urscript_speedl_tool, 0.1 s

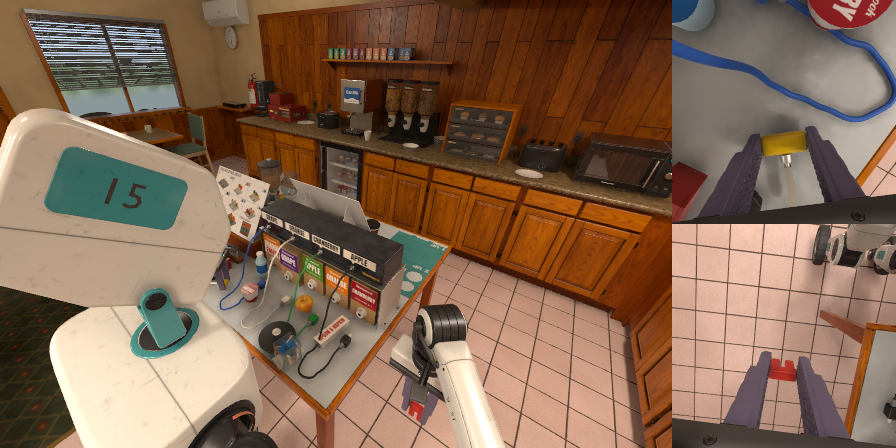R 169 623 295, 0 100 0, -77 0 64, 29. L -488 871 929, 0 100 0, 0 0 -100, 49. Base. Camera 900, 0 52 86, 100 -1 0

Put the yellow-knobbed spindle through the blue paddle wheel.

speedl(in_tool([0.000, 0.000, 0.000, 0.00, 0.00, 0.00]), a=5) # right
rq_move(255) # right
speedl(in_tool([0.108, 0.118, -0.129, 0.02, 0.01, 0.26]), a=5) # left
rq_move(177) # left
set_base([0.000, 0.000, 0.00])
